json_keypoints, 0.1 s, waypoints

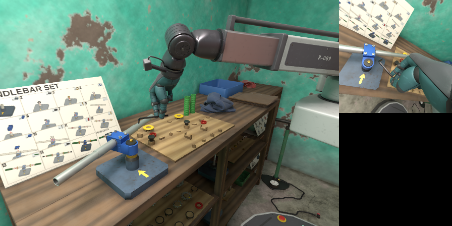R 329 592 205, -19 3 -98, 98 -8 -19, 1, tips 15 41 121, 23 59 122, 7 54 123, -8 29 64, -17 31 56. Base. Camera -169 892 433, 78 -52 -36, -55 -83 2
{"arm": {"points": [352.4, 588.3, 323.2, 319.1, 592.4, 207.5, 339.7, 590.7, 203.5], "thumb": [15.1, 40.8, 121.2], "index": [23.1, 59.3, 122.2], "middle": [6.9, 54.4, 122.9], "ring": [-8.2, 28.8, 64.1], "little": [-17.4, 30.6, 56.5]}, "base": [0.0, 0.0, 0.000]}

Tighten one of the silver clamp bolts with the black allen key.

{"arm": {"points": [375.3, 583.8, 316.0, 321.4, 597.3, 209.1, 340.4, 595.0, 201.2], "thumb": [14.3, 53.1, 115.7], "index": [22.4, 55.5, 121.1], "middle": [5.8, 45.6, 118.7], "ring": [-7.9, 28.4, 63.7], "little": [-16.8, 30.6, 56.9]}, "base": [0.2, -0.3, 0.000]}
